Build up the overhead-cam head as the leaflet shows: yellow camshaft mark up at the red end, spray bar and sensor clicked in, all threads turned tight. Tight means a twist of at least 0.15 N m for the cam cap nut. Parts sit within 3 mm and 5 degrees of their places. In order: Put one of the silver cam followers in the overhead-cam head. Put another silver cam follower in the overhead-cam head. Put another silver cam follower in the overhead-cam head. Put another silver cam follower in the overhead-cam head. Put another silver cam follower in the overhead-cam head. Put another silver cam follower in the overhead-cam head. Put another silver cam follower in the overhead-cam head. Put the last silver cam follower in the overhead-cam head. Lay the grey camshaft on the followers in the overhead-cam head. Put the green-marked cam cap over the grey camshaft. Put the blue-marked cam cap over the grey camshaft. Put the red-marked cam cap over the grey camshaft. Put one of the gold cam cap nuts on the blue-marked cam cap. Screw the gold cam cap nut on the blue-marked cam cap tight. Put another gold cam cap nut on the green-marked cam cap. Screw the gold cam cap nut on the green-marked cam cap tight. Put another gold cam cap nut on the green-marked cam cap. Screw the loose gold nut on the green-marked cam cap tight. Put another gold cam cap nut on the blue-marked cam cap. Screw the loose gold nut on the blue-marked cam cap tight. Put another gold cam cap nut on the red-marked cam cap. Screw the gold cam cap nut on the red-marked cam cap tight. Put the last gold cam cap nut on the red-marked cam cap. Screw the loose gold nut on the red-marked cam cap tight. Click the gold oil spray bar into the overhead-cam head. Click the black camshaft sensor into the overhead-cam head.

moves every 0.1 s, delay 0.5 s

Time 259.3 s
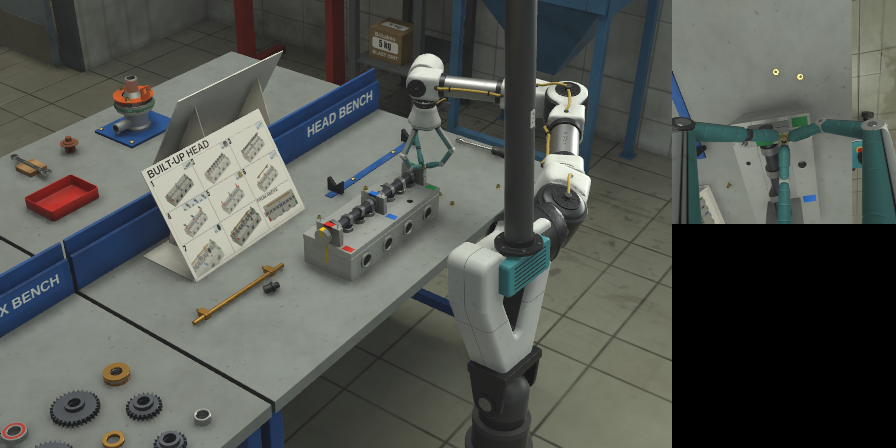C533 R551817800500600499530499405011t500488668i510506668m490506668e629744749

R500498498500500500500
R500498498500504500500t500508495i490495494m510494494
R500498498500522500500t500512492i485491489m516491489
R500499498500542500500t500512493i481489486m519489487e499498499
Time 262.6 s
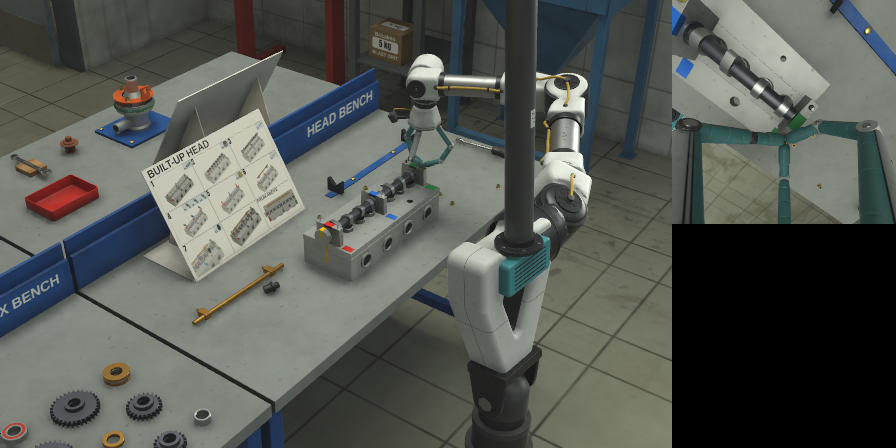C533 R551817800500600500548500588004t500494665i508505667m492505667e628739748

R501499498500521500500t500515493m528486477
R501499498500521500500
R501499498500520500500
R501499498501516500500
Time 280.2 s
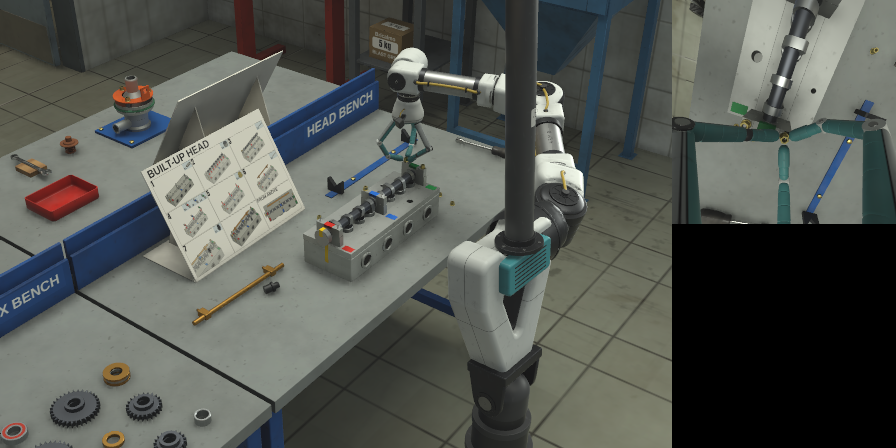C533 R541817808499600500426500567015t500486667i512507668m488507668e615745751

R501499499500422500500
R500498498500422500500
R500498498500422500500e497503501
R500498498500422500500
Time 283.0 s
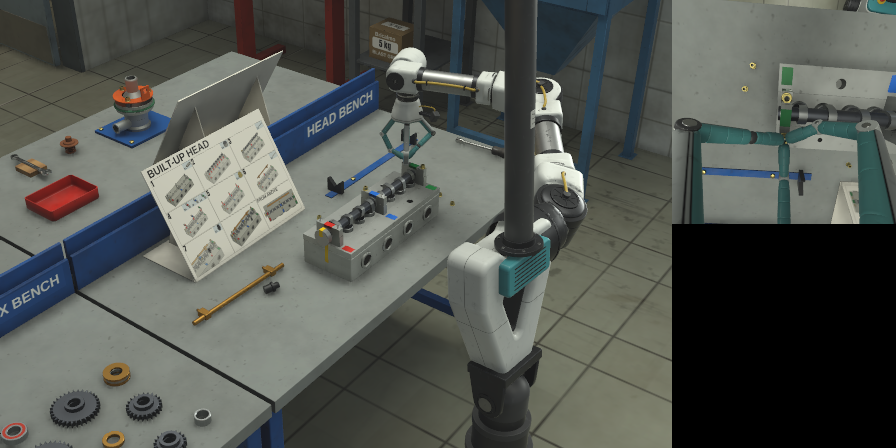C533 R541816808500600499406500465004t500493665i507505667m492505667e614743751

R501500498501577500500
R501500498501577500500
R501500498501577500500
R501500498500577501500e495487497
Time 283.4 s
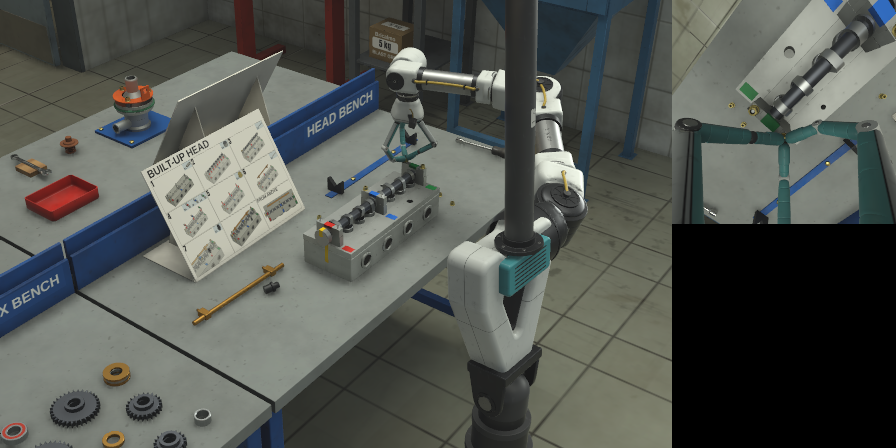C533 R541816808500600499413500549004t500493665i507505667m492505667e614742751

R501500498500578501500
R501499498500578500500t500503500i487494491m513495492
R501500498500578500500e495491498
R501500498500577500500
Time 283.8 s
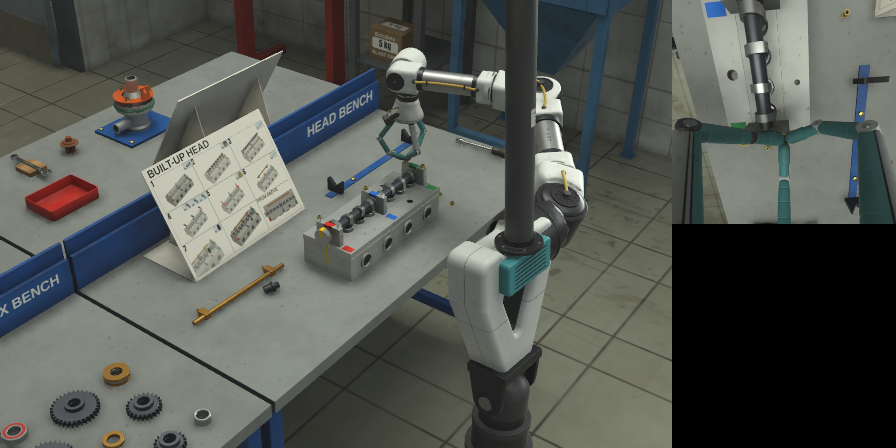C533 R541816808500600500480500598004t500493665i507505667m492505667e614742751

R501500498501577500500
R501500498501566500500
R501500498500547500500e497497499
R500500498500527500500t500502500i493497496m507498496
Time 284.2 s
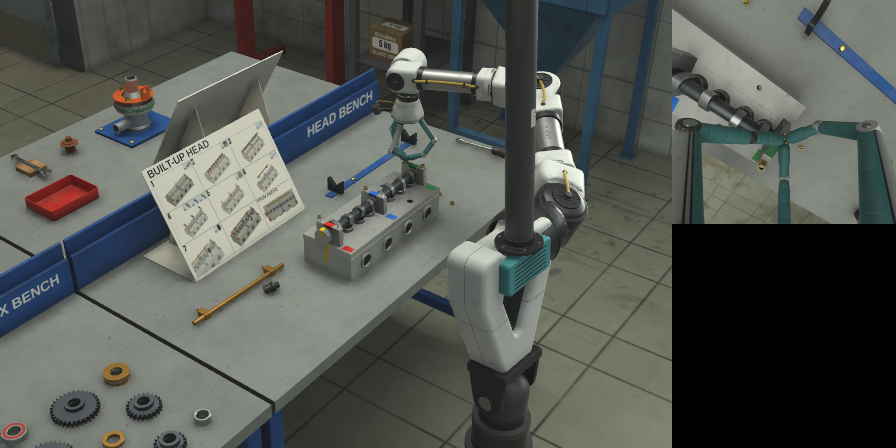C533 R541817808500600500561500579004t500493665i507505667m492505667e613739750

R500500498t500500499i500500501m500500501
R500500498500490499500t500499500i501500500m499500500
R500500498500464500500t500498500i502501500m498501500
R500500498500441500500t500497500i503502500m497502500e500508502
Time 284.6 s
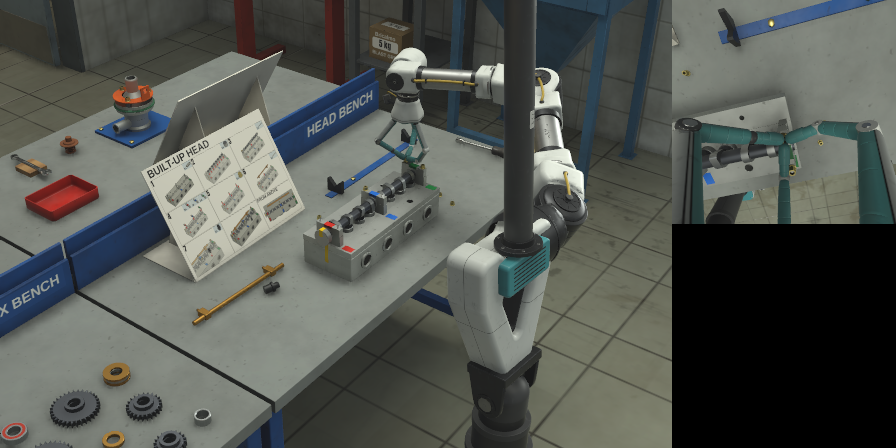C533 R541816808500600500599500516004t500493665i507505667m492505667e613736749

R500500498500429500500t500496500i503502500m497502500
R501499498500424500500t500496500e501507501
R500499498500423500500
R500498498500422500500
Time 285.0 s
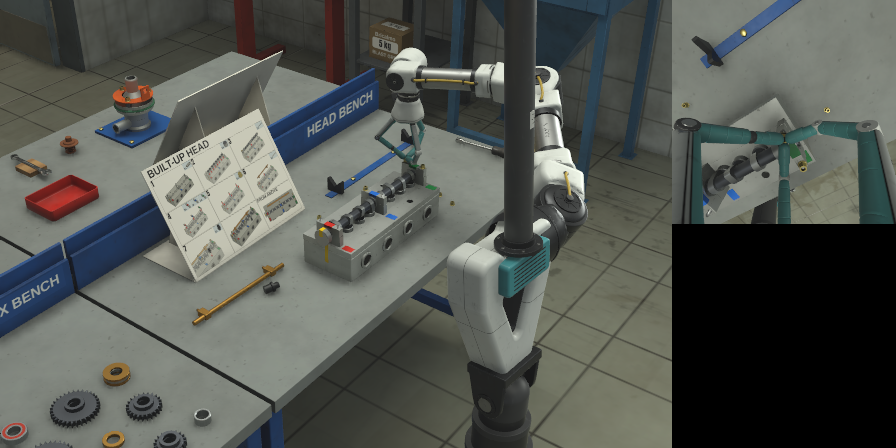C533 R541816808500600500599500486004t500493665i507505667m492505667e612735749

R500498498500422500500t500499501i501500500e498508502
R500498498500422500500
R500498498500422500500t500499502e498505501
R500498498500422500500i501500500
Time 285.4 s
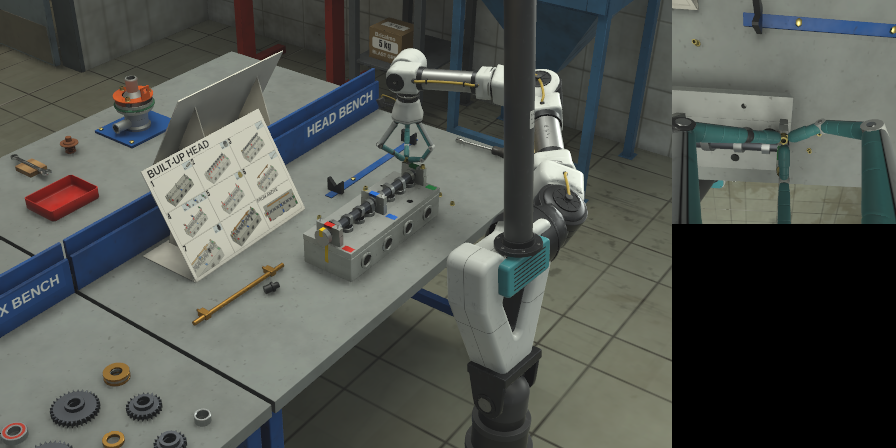C533 R541817808500600500585500553013t500488665i511507667m488507667e613737750

R500498499500422500500m499500501
R500499499500423500500e496506501
R501499499500423500500
R500498498500423500500
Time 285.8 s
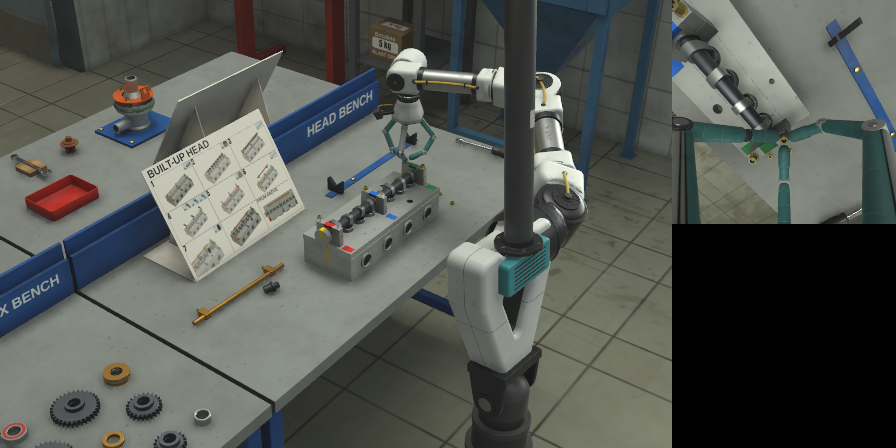C533 R541817808500600500514500599015t500486666i512507667m488507667e614740750

R500498498500422500500e497504502
R500499498500422500500
R500499498500422500500
R500498498500422500500e497504501
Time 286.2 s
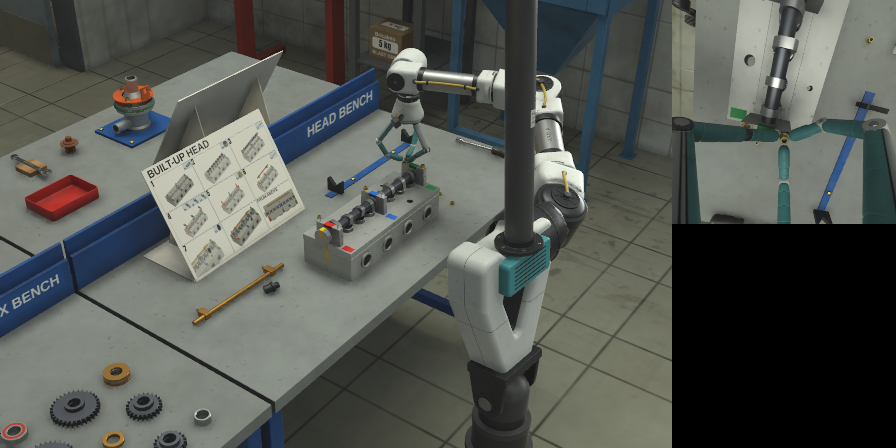C533 R541817808500600500433500575016t500486667i512507667m488507668e614741750

R500498498500422500500
R500498498500422500500
R500499498500422500500e497505501
R500499499500422500500
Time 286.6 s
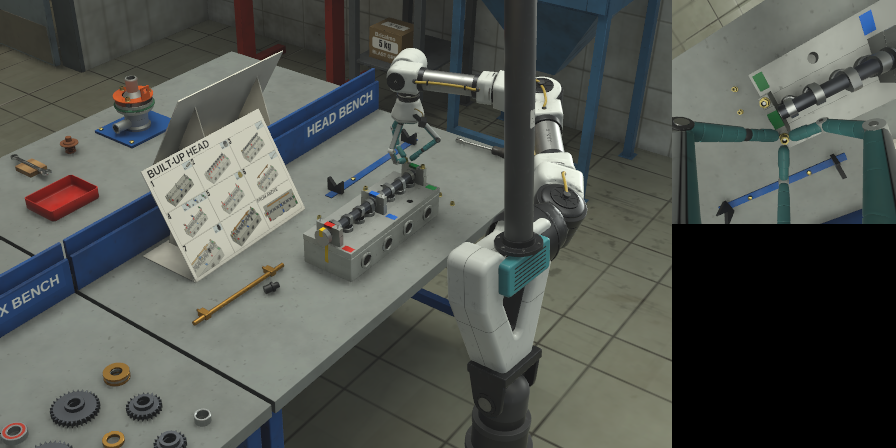C533 R541817808500600499400500498016t500486667i513507667m487507668e614742751

R500498499501423500500
R500498498501435500500t500505500i496498500m505498500e499504501
R500499498500457500500
R500498498500478500500t500505500i496498500m505497500
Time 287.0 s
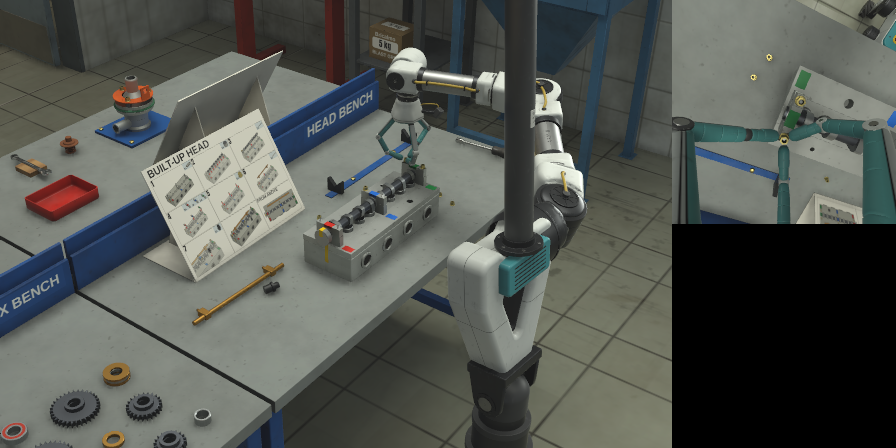C533 R541817808500600499437499422016t500486667i513507667m487507668e614744751

R500498498t500499500i496498500m500500499
Rt500501500i499500500m501499499
Rt500505497i495497497m506497496
Rt500508495i493496495m509495495
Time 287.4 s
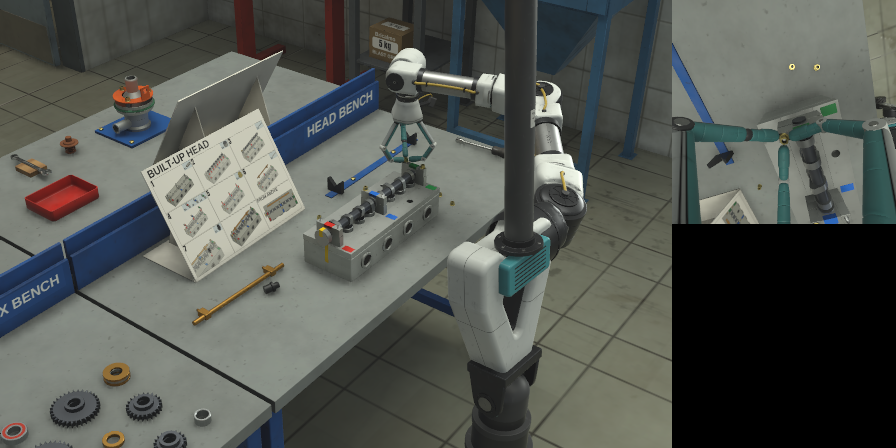C533 R541817808501600500516500401014t500487667i512507667m488507668e614745751

hold
R500498498500504500500
R500498498500524500500t500505498
R500499498500547500500t500504499m508495495e497499500
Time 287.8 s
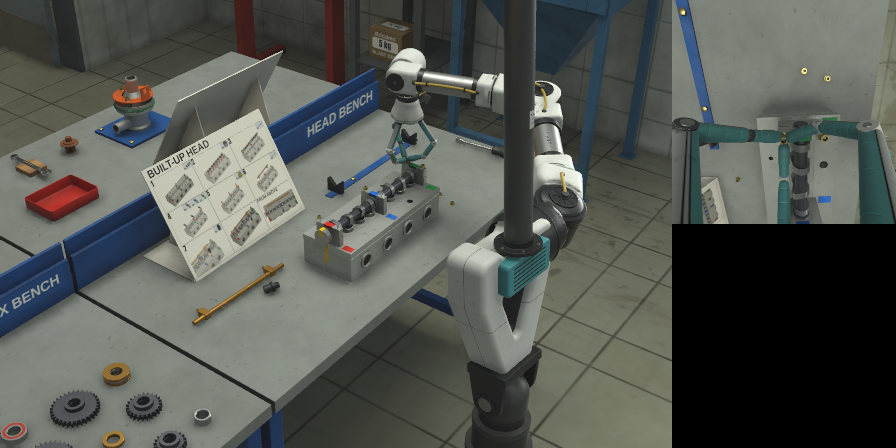C533 R541817808501600500535500406008t500489668i508505668m490505668e614745751

R500499498500565500500
R500499498500573500500t500505498i492495495m509495495
R500499499500576500500t500506497i491495494m510494494e497499500
R501500499500577500500m511494493
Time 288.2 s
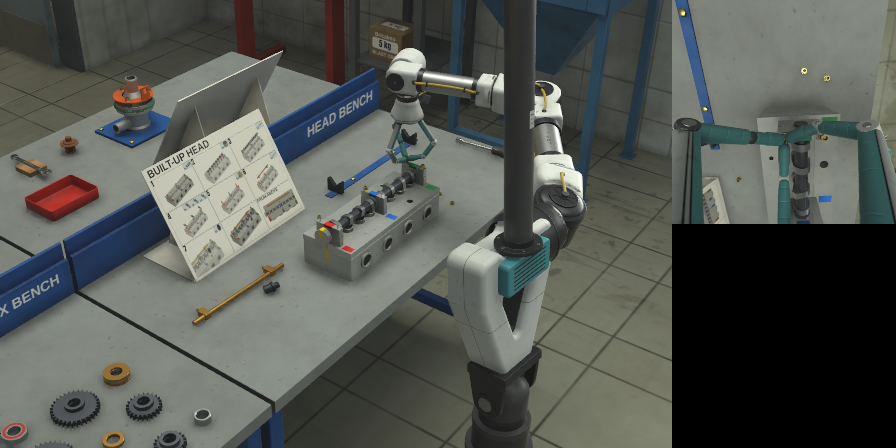C533 R541817808501600500532500405004t500493664i508504667m492505667e614745751

R501499499500577500500t500507496i490494493e497495500
R501500499500577500500
R500499499500577500500m511493493
R500499499500577500500e498498500
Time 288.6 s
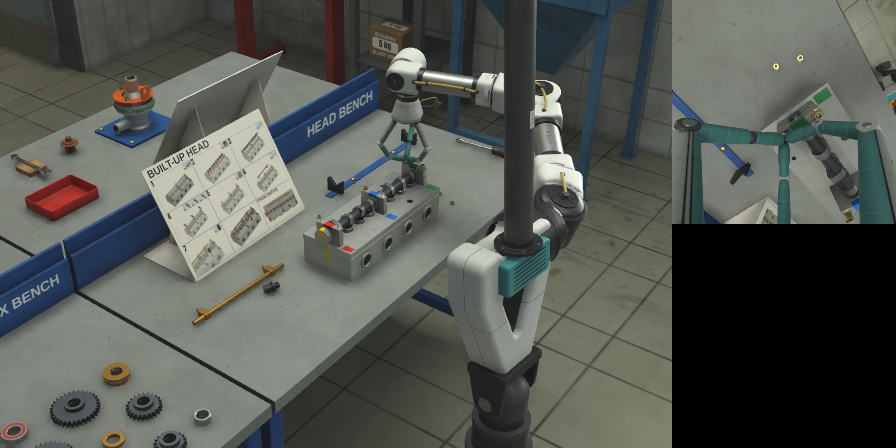C533 R541817808500600499465500406004t500493665i508504667m492505667e614744751

R501499499500577500500
R501499499500577500500
R501499499500578500500
R501499499500578500500
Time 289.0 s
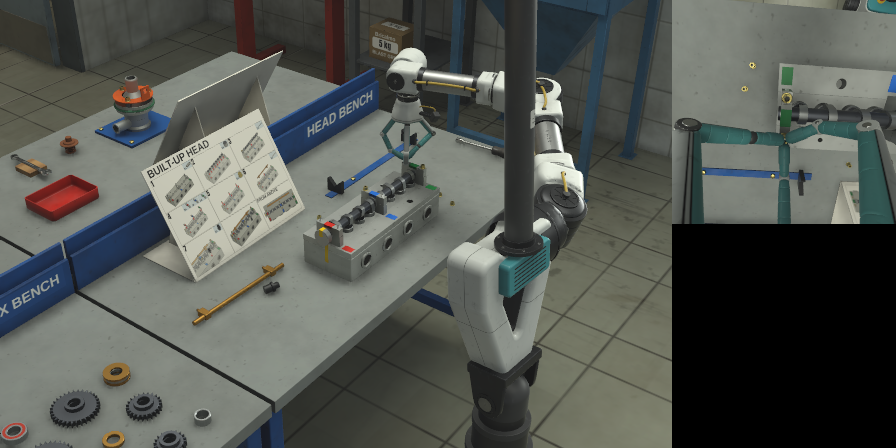C533 R541817808500600499406500465004t500494665i508505667m492505667e614743751

R501499499500578500500
R501499498500577500500
R501499498500577500500
R501499498500577500500
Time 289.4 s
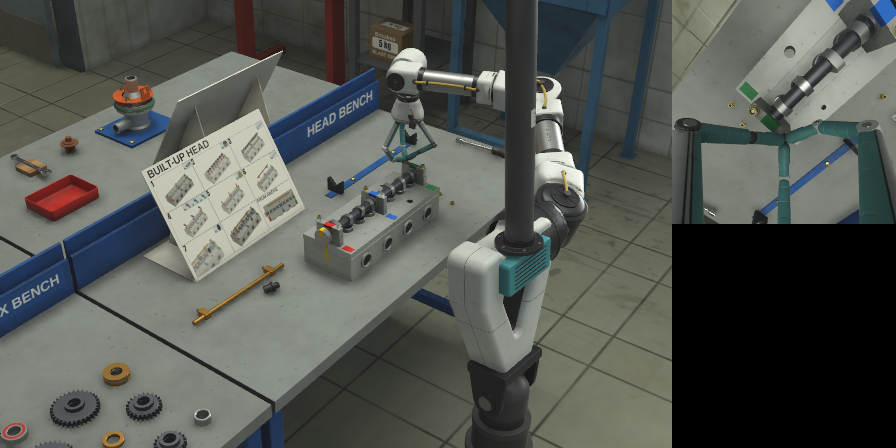C533 R541817808500600500412500548004t500494665i508505667m492505667e614742751

R501499498500577500500
R501499498500577500500
R501499498501578500500
R501499498501578500500
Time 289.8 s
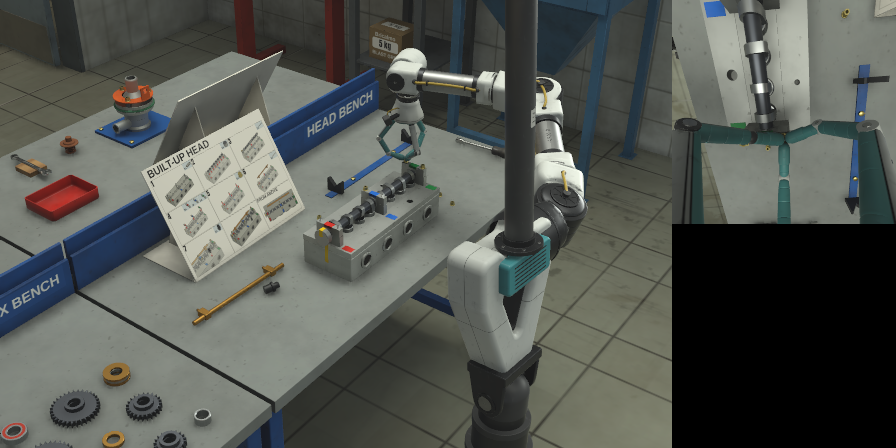C533 R541817808500600500480500598004t500494665i508505667m492505667e614743751

R501499498501577500500
R501499498500574500500
R501499498500557500500
R501499498500537500500t500505497i493496496m508495495
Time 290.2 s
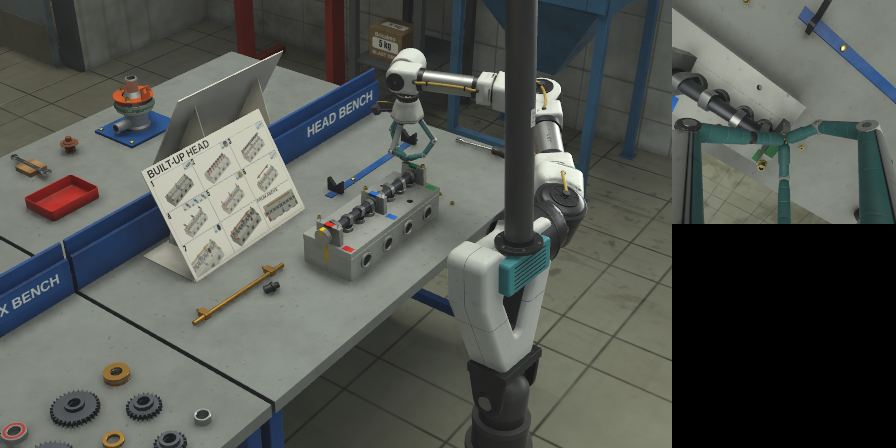C533 R541817808500600500561500579004t500493665i508504667m492505667e614743751

Rt500502499i497498499m503498499
R500499498501503500500t500499500i500501500m500501500
R500499498501477500500t500499500i501501500m499501500
R500499498500453500500t500498500i502502500m498501500
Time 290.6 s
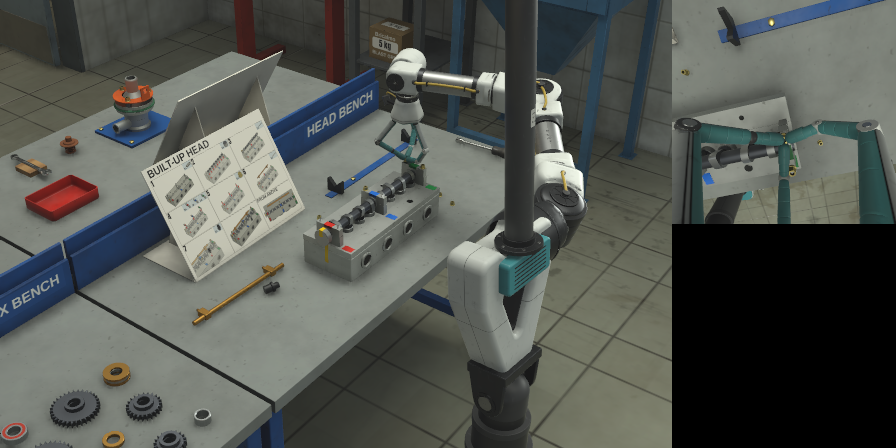C533 R541817808500600500600500507004t500493665i508504667m492505667e614743751

R500499498500434500500t500497500i503501500m498501500
R500499498500426500500t500496500i503501500m497502500
R500499498500423500500i502501500
R500498499500423500500m499501500
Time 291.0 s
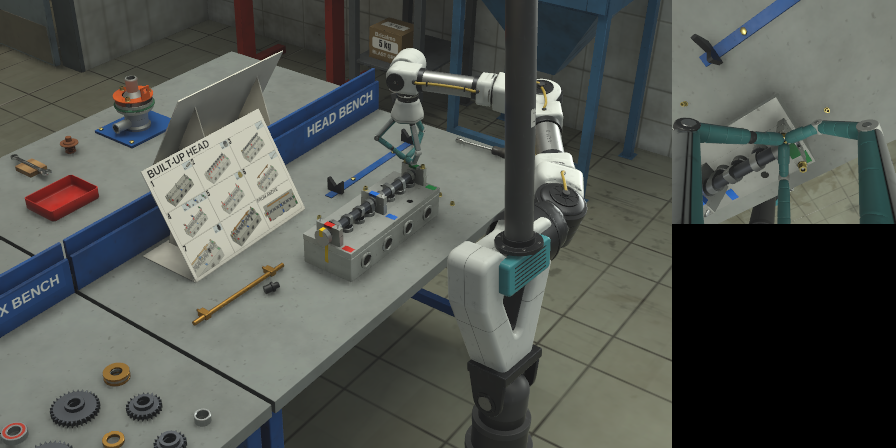C533 R541817808501600500599499487005t500493665i508504667m492505667e614744751

R500498499500423500500t500499501
R500498499500423500500t500499502
R500498499500422500500t500498502i501501500
R500499498500422500500m499500500
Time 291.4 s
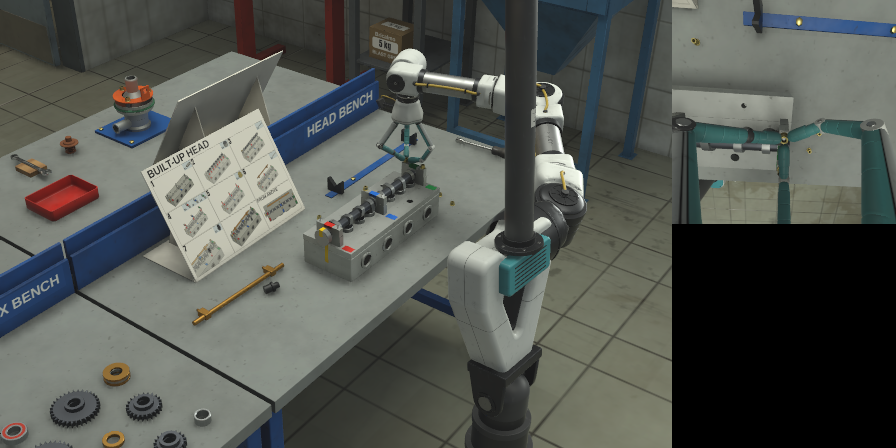C533 R541817808500600500584500554012t500489664i511506667m489507667e615746751

R500499498500422500500t500499501
R501499498500422500500
R501498498500422500500
R500498499500422500500e495479498
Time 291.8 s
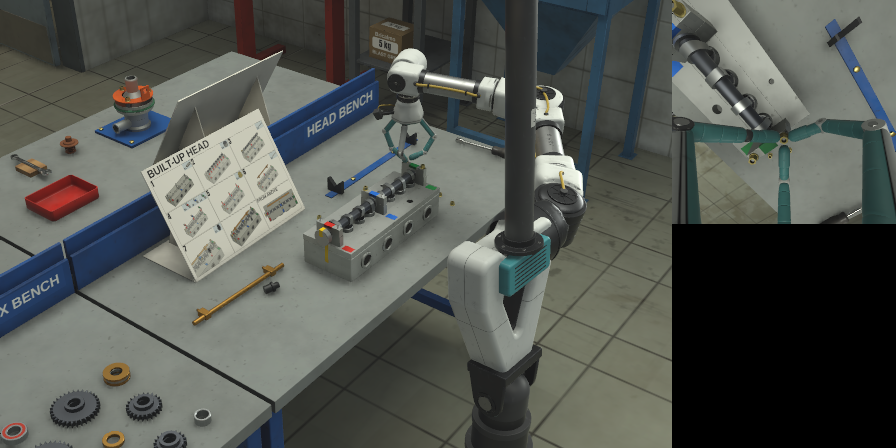C533 R541817808500600500525500597014t500487666i512507667m488507667e615748751

R500498499500422500500e493468497
R500497499500422500500
R501497498500422500500
R501499498500423500500e495500501
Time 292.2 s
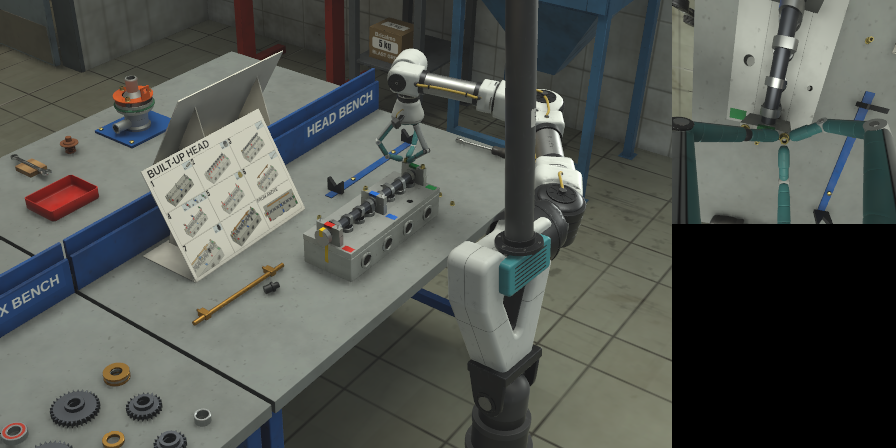C533 R541817808499600500433500575016t500486667i513507667m487507668e615750752

R501500498500423500500
R500498498501422500500
R500498498501422500500e498504501
R500498498501422500500
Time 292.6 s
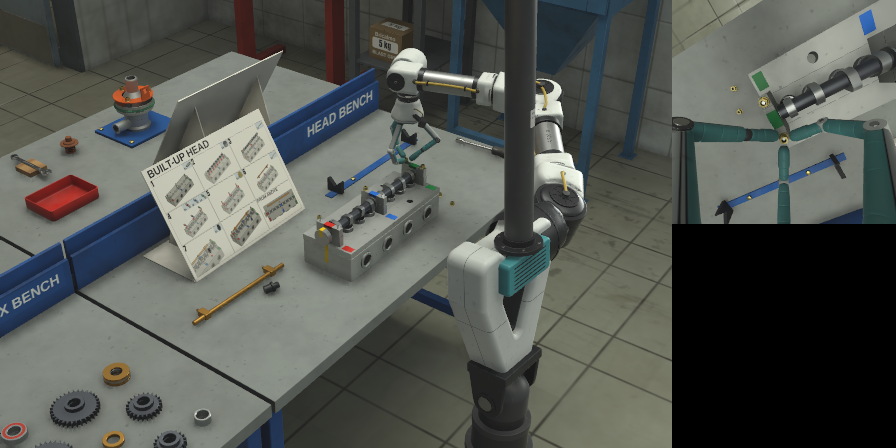C533 R541817808499600499400499497016t500486667i513507667m487507668e614744751

R500498499500422500500
R500498498500426500500t500502500i498499500m503499500e497504501
R500499498500445500500t500505500i496498500m504498500
R500499498500468500500m504498500
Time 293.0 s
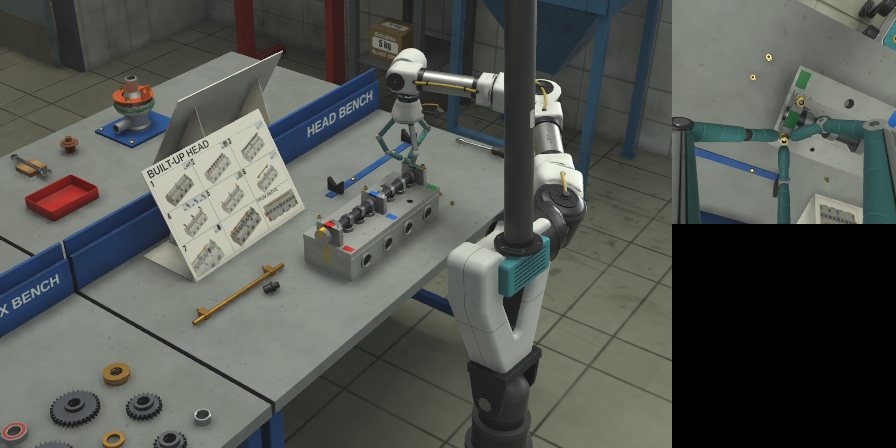C533 R541817808500600499437499422016t500486667i513507667m487507668e614744751

Rt500505500i496497500m504497500
Rt500499500i496497500m500499500
Rt500499500i500500501
Rt500504498i497498498m505497497
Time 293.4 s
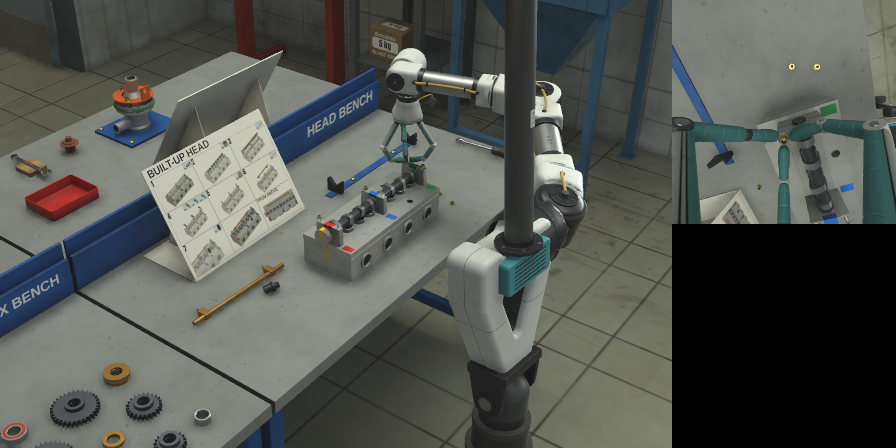C533 R541817808500600499507499400016t500486667i512507667m488507668e614745751

R500499498501500500500t500508496i494497496m509496495
Rt500508496i493496495m509496495
hold
Ri492496495m508495495
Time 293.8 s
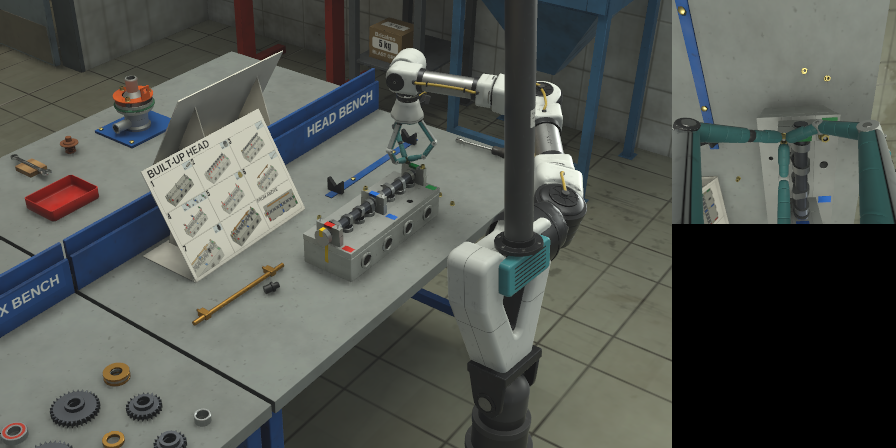C533 R541817808500600499535499406008t500489668i508505668m490505668e614745751

R500498498500513500500t500508496i491495494m510494494
R500498498500536500500t500508495i490494493m511494493
R500499498500557500500e496497500
R500499498500570500500t500503499i493496495m508496495
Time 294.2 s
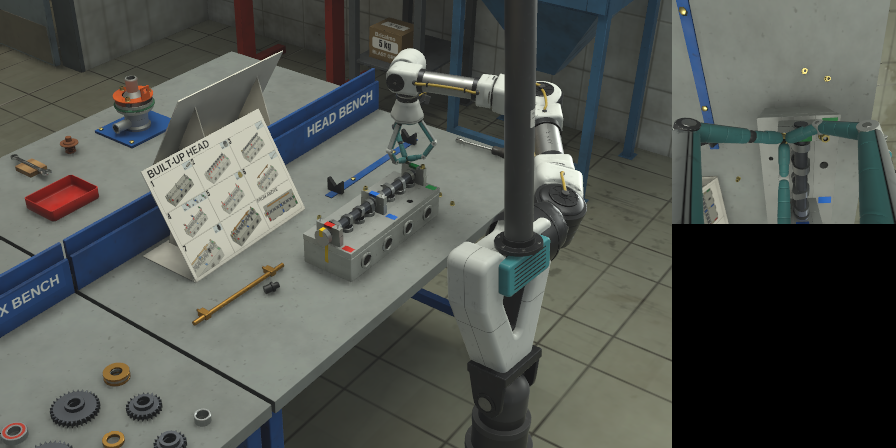C533 R541817808500600500535500406005t500491667i508505667m492505667e614745751

R500499499500575500500t500504499i491495495m509495495
R500499499500576500500i490495494m511495494e497498500
R501499499500577500500t500506498i489494493m512494493
R501500499500577500500
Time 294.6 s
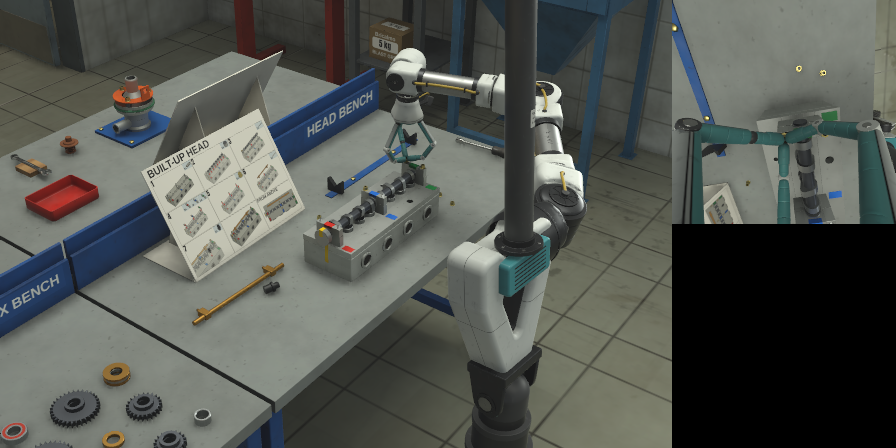C533 R541817808500600500522500402004t500493665i508505667m492505667e614745751

R501500499500577500500t500505498m512494492e498497500
R501500499500577500500
R500500499500577500500
R501500499500578500500
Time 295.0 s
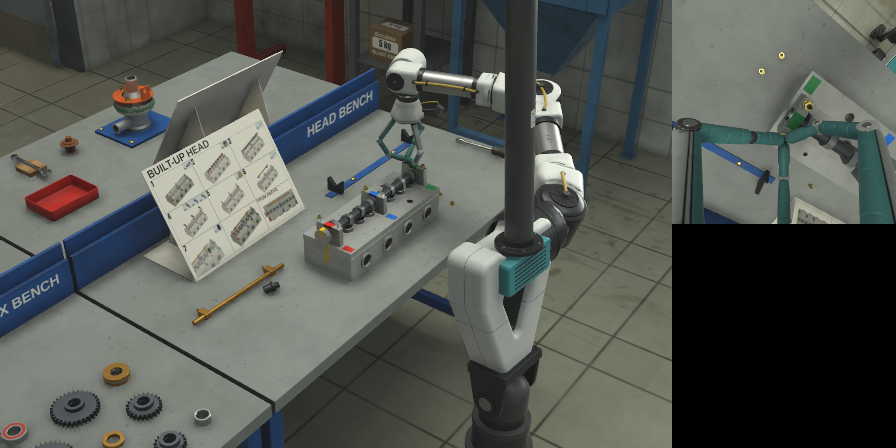C533 R541817808500600499437500422004t500493665i508505667m492505667e614744751

R501500499500578500500
R501500499500578500500
R501500499500577500500t500504499i488494492
R501500499500577500500
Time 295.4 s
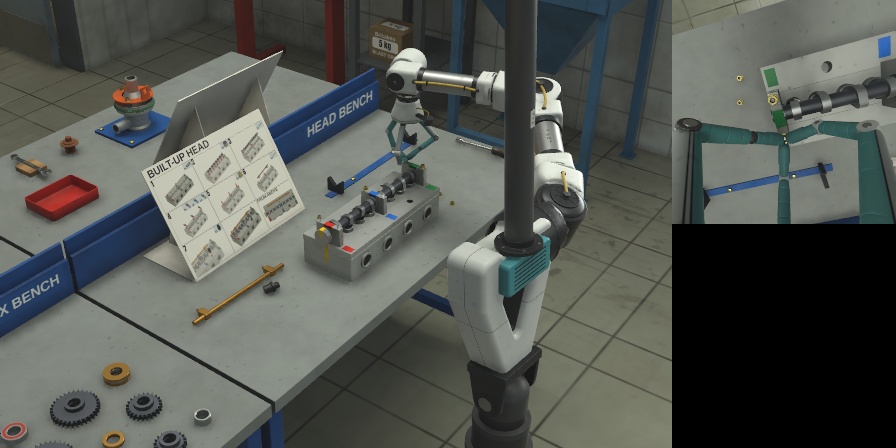C533 R541817808500600499400500497004t500494665i508505667m492505667e614743751

R501500498500577500500
R501500498501577500500
R501500498501578500500
R501500498501578500500
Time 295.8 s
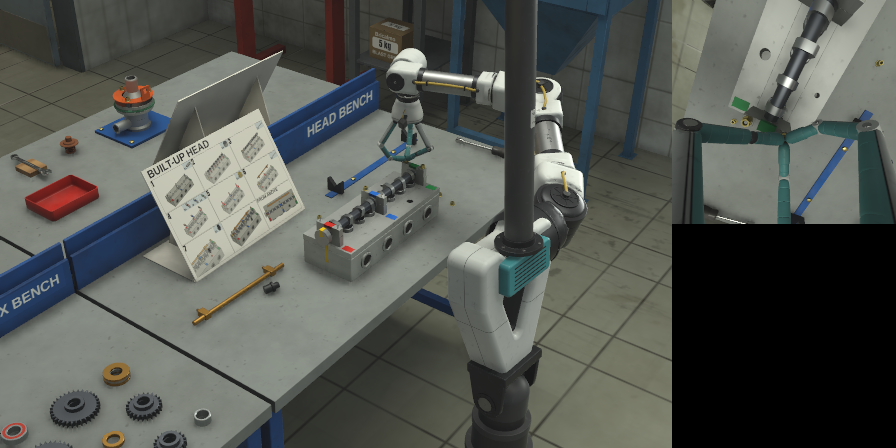C533 R541817808500600500433500574004t500494665i508505667m492505667e614743751

R501500498500578500500
R501500498500577500500m513495491
R501500498500577500500
R501500498501577500500
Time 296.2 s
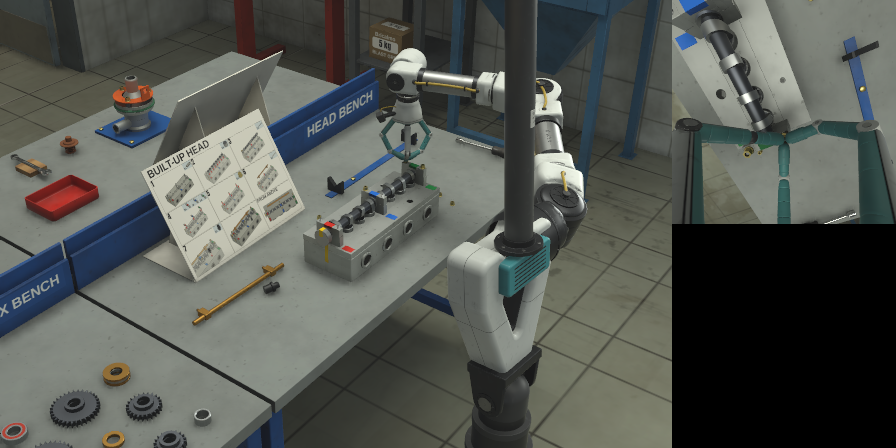C533 R541817808500600500512500599004t500494665i508505667m492505667e614743751

R501500498501566500500t500503500i487495491
R501500498501547500500
R501500498500527500500t500502500i493497496m507497496
R501500498500512500500t500500499i500500501m500500501
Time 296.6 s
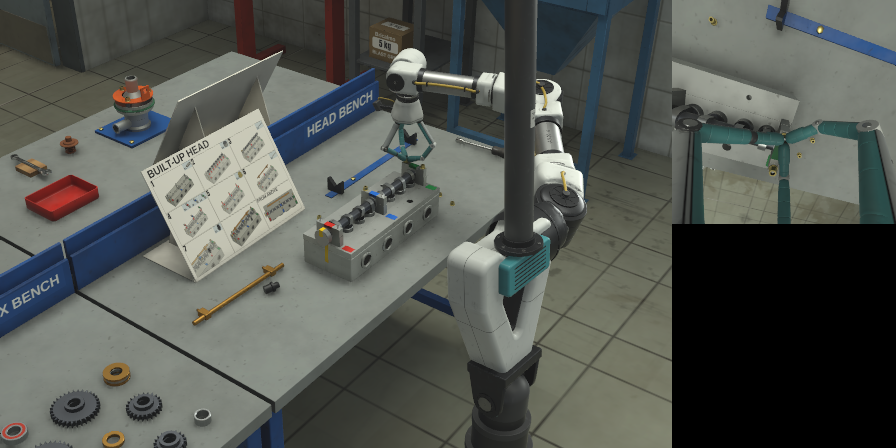C533 R541817808500600500583500555004t500494665i508505667m492505667e614744751

R500500498500490500500t500499499i501500500m499500500
R500500498500464500500t500498500i502501500m498501500
R500500498500442500500t500497500i503502500m498502500
R500499498500429500500t500497501i503502500m497502500
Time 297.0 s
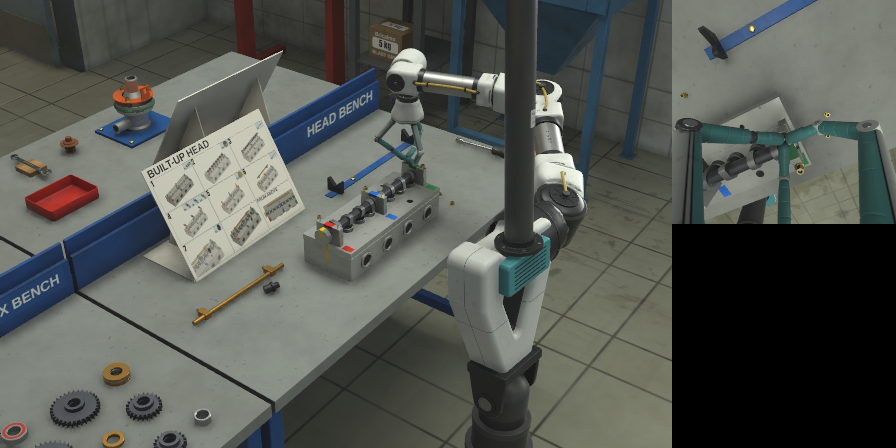C533 R541817808500600501600500491004t500493666i507505667m492505667e614744751

R500499498500424500500t500496501i503502500
R501498499500422500500m498501500
R501498499500422500500
R500498499500422500500t500499501
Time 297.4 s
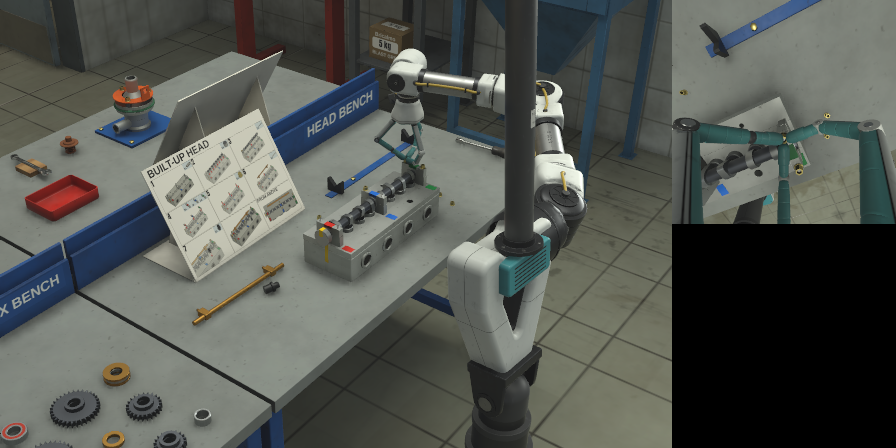C533 R541817808500600500600500505007t500492665i509505667m491505667e615745751

R500498498500422500500t500499501e496480498
R500499498500422500500t500499501
R500497498501423500500t500499501i500500501
R501498498500423500500
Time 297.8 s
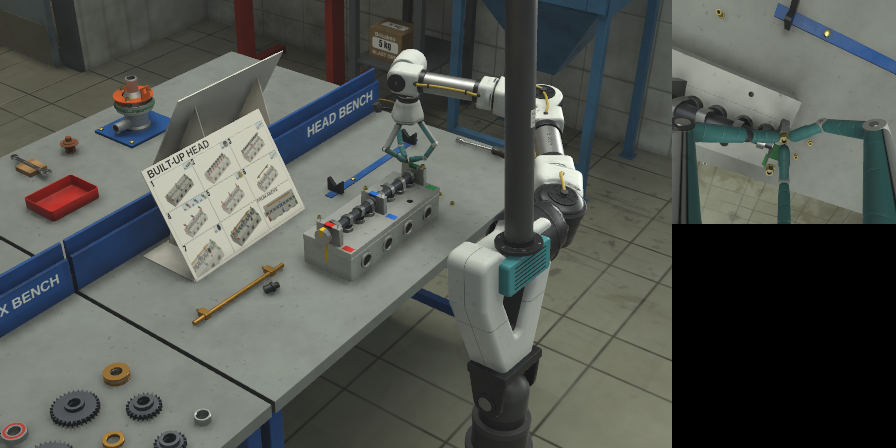C533 R541817808500600500563500578014t500488666i512507667m488507667e615747751

R501499499500423500500
R500499499500422500500
R500498499500422500500e495493500
R500498498500422500500
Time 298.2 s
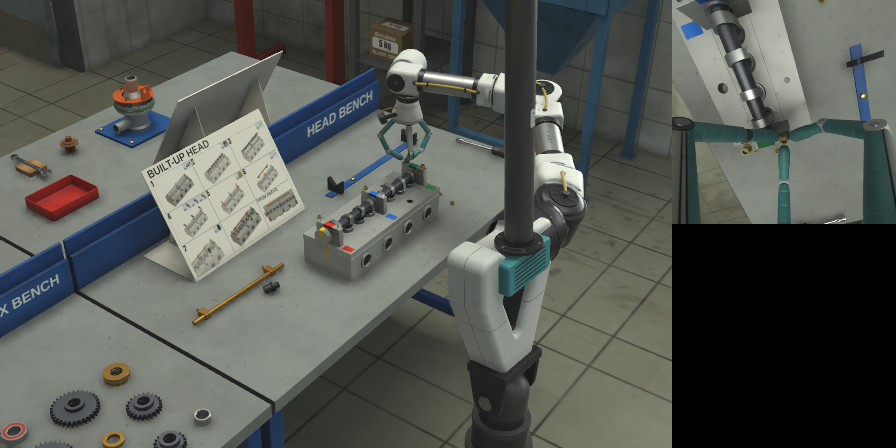C533 R541817808500600500481500598015t500487667i512507667m488507667e614744751

R500498498500422500500e496492499
R500498498500422500500
R500499498500422500500
R500498499500422500500e497506501
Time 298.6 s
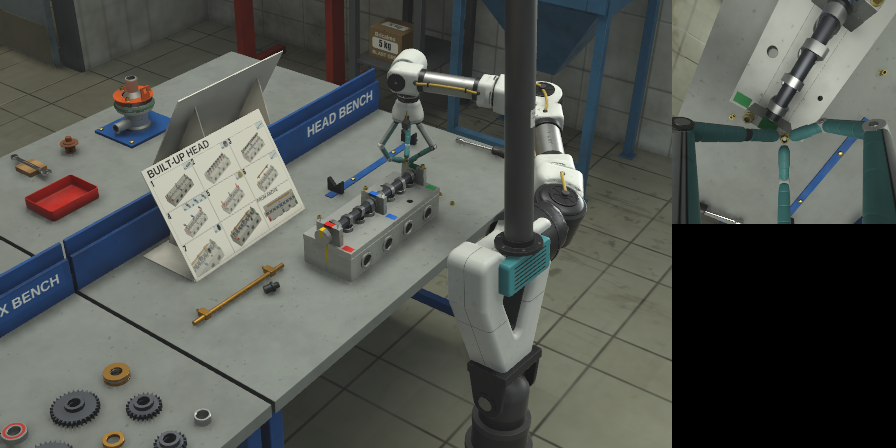C533 R541817808500600500413500550016t500486667i512508668m488507667e615745751

R500499498500423500500
R501498498500423500500e497503501
R500498498500422500500
R500498498501422500500
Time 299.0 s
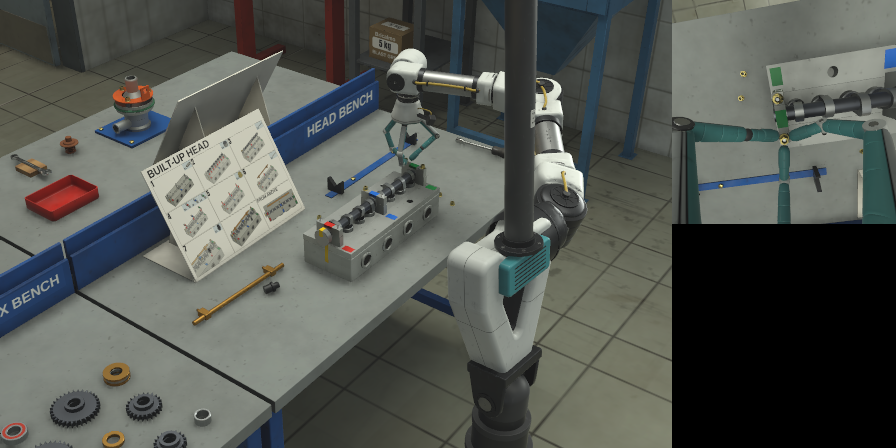C533 R541817808500600499406500466016t500486667i512508668m488507667e614743751

R500498498501434500500t500505500i495497500m504497500e499505501
R500499498500457500500
R500499498500478500500t500505500m504497500
Rt500500499i495497500m501500500
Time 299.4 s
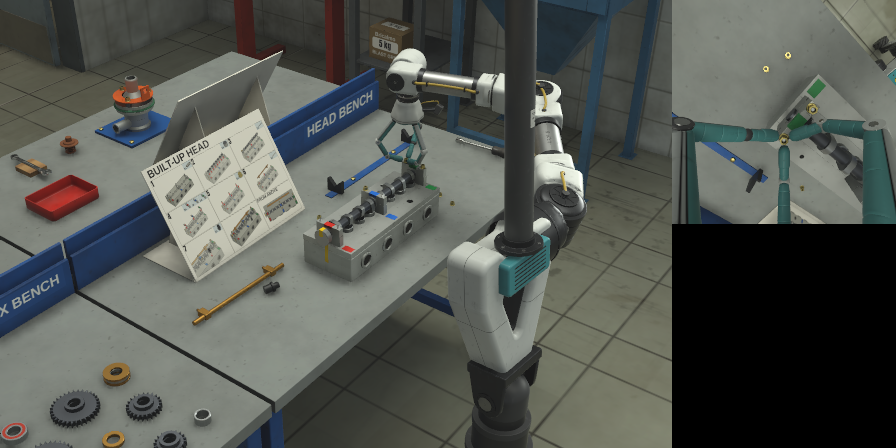C533 R541817808500600499455499411016t500486667i512508668m488507667e614745751

Rt500502498i497498498m503499498
Rt500506496i493496495m507496496
Rt500508496i492495494m508495495
hold
